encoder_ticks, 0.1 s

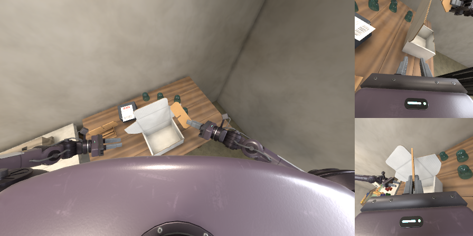R joints -21 55 -27 121 -11 14 -114, 375 -60 241, 50 85 -17, 62 -49 -62, 4. L joints 29 91 -93 100 4 46 -118, 300 319 140, 29 -82 -49, -76 -51 40, 32. Torso joints 858. Base. Head 0 62. Camera 117 1 770, 47 0 -88, 0 -100 0
1807,2671,1745,3430,1923,2210,754,4,2380,3084,986,3188,2094,2568,707,32,858,0,0,2048,2049,2753

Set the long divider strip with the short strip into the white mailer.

1819,2702,1734,3476,1914,2120,700,0,2409,3087,1040,3122,1945,2576,600,32,858,0,0,2048,2050,2753
